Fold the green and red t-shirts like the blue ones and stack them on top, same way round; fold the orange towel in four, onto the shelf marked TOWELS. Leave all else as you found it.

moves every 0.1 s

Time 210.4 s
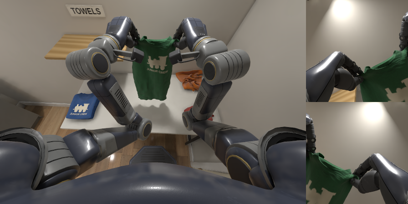C560 R521556351475569568496429571001t517537624i520554627m504551626r487547621l472549609e547615292 L481555352526569567494571430000t517462624i524448626m504449625r488453622l473451609e483610281 E500560

R501502527 L500502527
R500501528 L500502528
R500501528 L500502528
R501502528 L500502528
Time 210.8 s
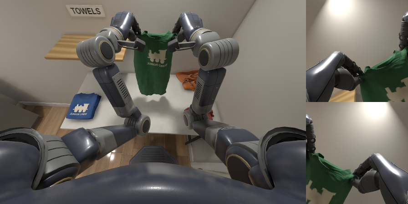C560 R521557364475569568496429571001t517537624i520554627m504551626r487547621l472549609e548614293 L481556365526569567494571429000t517462624i524448626m504449625r488453622l473451609e482609284 E500560

R501502528 L501502528
R501502528 L501502528e500493508
R501502528 L500502528e501492509
R500502528 L500502527
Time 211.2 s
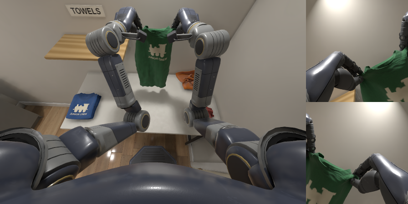C560 R522558377475569568496429571001t517537624i520554627m504551626r487547621l472549609e549612295 L482558378526569567494571429000t517462624i524448626m504449625r488453622l473451609e481606288 E500560

R500501528 L500502527
R500501528 L501502528
R501502527 L500502528
R501502527 L500502528
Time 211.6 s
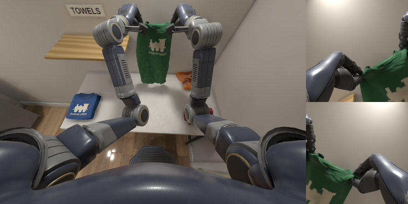C560 R522559388475569568496429571001t517537624i520554627m504551626r487547621l472549609e549609299 L482559389526569567494571429000t517462624i524448626m504449625r488453622l473451609e480603293 E500560

R501502527 L500501527500500499500
R500501525 L501501524
R500501521 L500501521
R500500514 L500501514501500500500
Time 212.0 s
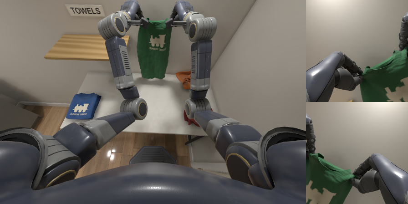C560 R522560400475569568496429571001t517537624i520554627m504551626r487547621l472549609e549605302 L482560401527570567494570429000t517462624i524448626m504449625r488453622l473451609e478598297 E500560

R500499508 L500500508
R500499502 L500499502
hold
hold
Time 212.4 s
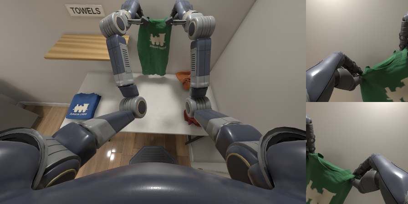C560 R522560404475569568496429570001t517537624i520554627m504551626r487547621l472549609e549604303 L482560404527569567494571430000t517462624i524448626m504449625r488453622l473451609e478598298 E500560

hold
hold
hold
R500503501 L500503501
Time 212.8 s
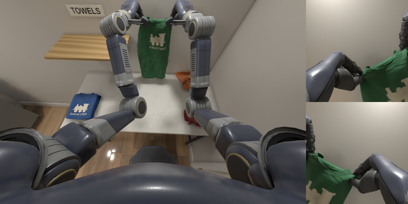C560 R522560404475569568496429570001t517537624i520554627m504551626r487547621l472549609e549604303 L482560404527569567494571430000t517462624i524448626m504449625r488453622l473451609e478598298 E500560

R500507503 L500507503
R500513505 L499513505
R500519505 L499519506e498506496
R499522501499500500500 L499522501e499509493
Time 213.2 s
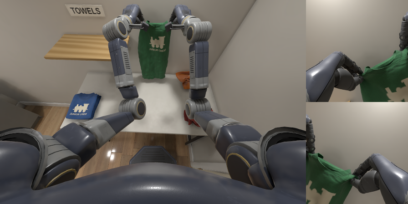C560 R522566406475569568496429570001t517537624i520554627m504551626r487547621l472549609e549606301 L482566407527569567494571430000t517462624i524448626m504449625r488453622l473451609e477600297 E500560

R499523494 L500523493499500500500
R499521485499500499500 L500522484
R499520477 L499520478499500500500
R499519472498500500500 L499519473498500500500
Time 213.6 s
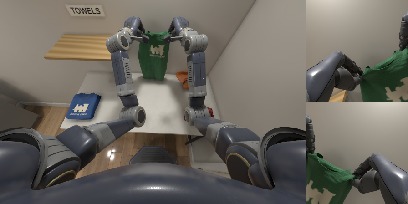C560 R522575402476570567496430572001t517537624i520554627m504551626r487547621l472549609e550613294 L482575403526570567494570429000t517462624i524448626m504449625r488453622l473451609e476607290 E500560

R499520470 L499520470
R499520469498500500500 L499520469498500500500
R499520469 L499520469
R499520471498500500500 L499520471498501501500
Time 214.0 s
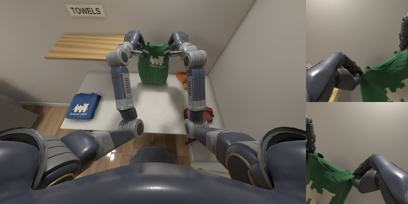C560 R522585388476572565496432573001t517537624i520554627m504551626r487547621l472549609e550621282 L482585389526572565494568427000t517462624i524448626m504449625r488453622l473451609e474617279 E500560

R499520474 L499520474
R499521476498500500500 L499521475498500500500
R499521476498500500500 L499522476498500500500
R499521476498500500500 L499521476498500500500
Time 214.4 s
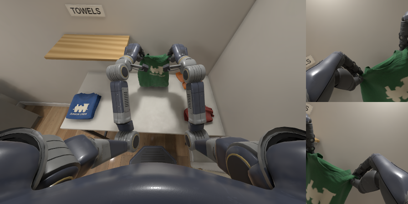C560 R522594377476574563496434575001t517537624i520554627m504551626r487547621l472549609e550627270 L482594378526573563493566425000t517462624i524448626m504449625r488453622l473451609e469624267 E500560

R499521476 L500521476498500500500
R499521476498500500500 L499521476498500500500
R499521476 L499521477498500500500
R499522477498500499500 L499521477498500500500
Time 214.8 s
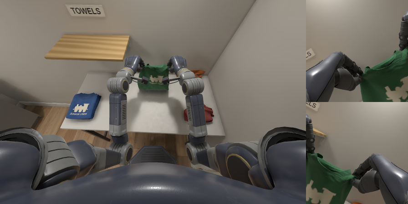C560 R522604367476575561496436577001t517537624i520554627m504551626r487547621l472549609e551630257 L482604368526575561494564423000t517462624i524448626m504449625r488453622l473451609e461629255 E500560

R499522477498500499500 L500522476
R499522476498499500500 L500522476498500500500
R500521476498499500500 L500522476
R500521477498500500500 L500522477498501500500
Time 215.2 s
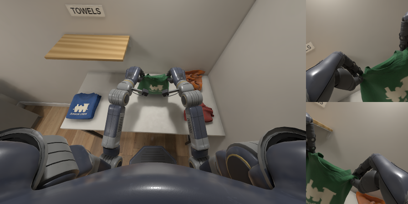C560 R522614357476577559495438579001t517537624i520554627m504551626r487547621l472549609e552631242 L482614358526577559494562422000t517462624i524448626m504449625r488453622l473451609e449631243 E500560

R499522477497500500500 L499521477497501501500
R499522476497500500500 L499521477496500501500
R499521476497500500500 L500522476496500500500
R499521477497500500500 L500522476497500500500
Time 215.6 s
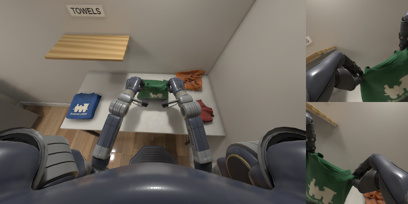C560 R521623347476579556496442581001t517536624i520554627m504551626r487547621l472549609e554629229 L482624348526580555493558419000t517462624i524448626m504449625r488453622l473451609e437630234 E500560

R500521477497500500500 L500522476497500500500e471491482
R500522477496500500500 L499521477497500500500
R499522477496500500500 L500521477497500501500
R499522477497500499500 L499522477497500501500
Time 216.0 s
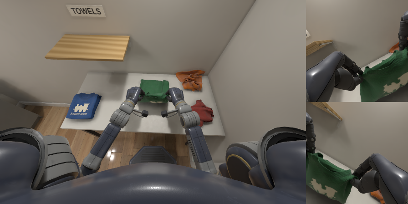C560 R521633338476582552496446584001t517536624i520554627m504551626r487547621l472549609e555625217 L482633338525582551493555417000t517462624i524448626m504449625r488453622l473451609e426626226 E500560

R500522477497500499500 L500523477496500500500
R500522477497500500500 L500522477496500500500
R500522477497500500500 L500522477497500500500
R500523478496500500500 L499523478496500500500
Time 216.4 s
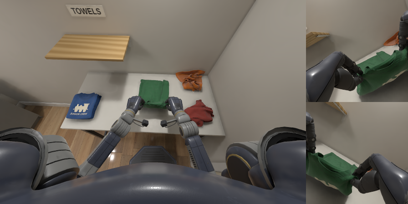C560 R521643328477585548495450586001t517536624i520554627m504551626r487547621l472549609e556620206 L481643329525584547493550414000t517462624i524448626m504449625r488453622l473451609e421622218 E500560

R500523478494500500500 L499523479495500501500
R499523479494500500500 L500523479494500501500
R499523479494500500500 L500523479494500501500e494492490
R500524479494500500500 L500524479494500501500e494493491
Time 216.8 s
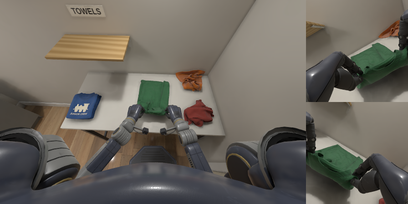C560 R521654319477588541495457590001t517536624i520554626m504551625r487547621l472549609e555615199 L481654319524588540492543410000t517462624i524448626m504449625r488453622l473451609e419618212 E500560

R500523480494500499500 L500524479494500500500
R500521482495500499500 L500521482495500500500t502472487
R500518484496500500500 L500518485496501501500
R500513489497500500500 L500513489497500500500
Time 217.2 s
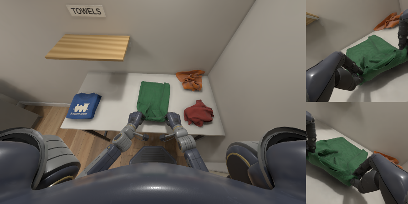C560 R521663311478591534495464593001t517536624i520553626m504551625r487547621l472549609e555612195 L481663311524591533492536407000t517462624i524448626m504449625r488453622l473451609e419616209 E500560

R500508493498500500500 L499508493498500500500
R500504497
R500501499
hold
